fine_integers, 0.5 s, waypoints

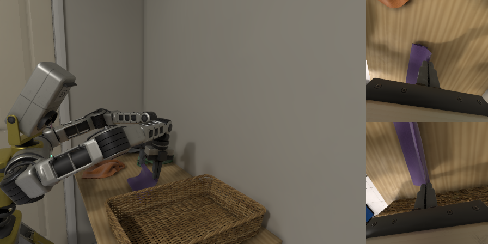R 495 -142 105, -13 -1 -99, 99 6 -13, 2. L 489 35 104, -14 -1 -99, 99 6 -14, 2. Base. Camera 180 -1028 532, 43 88 -21, 90 -43 4
49475,-14209,10461,-20867,-22218,1530,189,48884,3458,10385,-20860,-22103,1579,168,0,0,0

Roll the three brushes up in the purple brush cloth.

53375,-14068,5372,-20762,-22108,1783,0,52840,3591,5296,-20802,-22042,1694,0,-5,1,1
